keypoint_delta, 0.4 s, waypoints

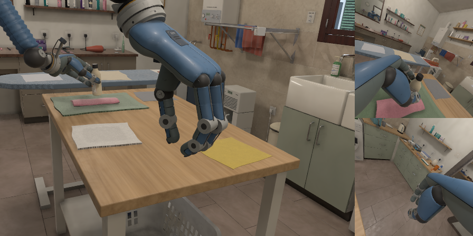R 32 225 575, 0 100 0, 88 0 -47, 29, tips 27 47 198, 37 102 200, 7 102 200, -22 102 194. L -374 314 1483, 77 54 35, 35 10 -93, 37, tips 27 -42 198, 37 -105 200, 7 -104 200, -22 -99 194. Camera 448, 2 31 95, 100 -7 0

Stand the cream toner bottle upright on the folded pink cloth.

R500500500t499500501i500500500m500500499r500500500 L498509502497497512507502484t501484496i500509498m500507498r500500500
